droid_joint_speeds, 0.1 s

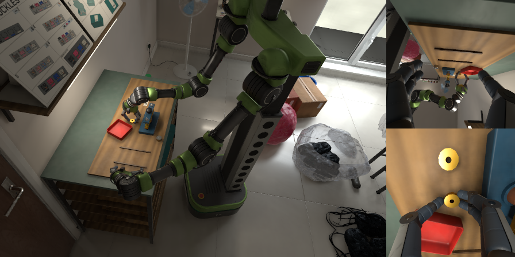R joints -14 18 83 -21 -67 -146, 629 -123 911, 0 0 -100, -96 30 0, 26, tips 0 -22 146, 12 21 147, -12 22 147. L joints 23 35 60 -123 85 -24, 645 282 1004, -22 -68 -70, 95 -30 0, 107, tips 0 63 145, 12 -61 146, -12 -61 147. Torso joints 714. Base. Camera 558 919 2082, -19 -62 -76, -98 17 11

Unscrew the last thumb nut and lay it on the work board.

[0.00, 0.04, 0.31, 0.05, -0.33, -0.13, 0.65, 0.000, -0.088, 0.000, 0.000, 0.087, 0.000, 0.000, 0.077, 0.000, 0.00, 0.00, 0.00, 0.00, 0.00, 0.00, 0.15, 0.000, 0.000, 0.000, 0.000, 0.000, 0.000, 0.000, 0.000, 0.000, 0.000, 0.000, 0.000, 0.00]
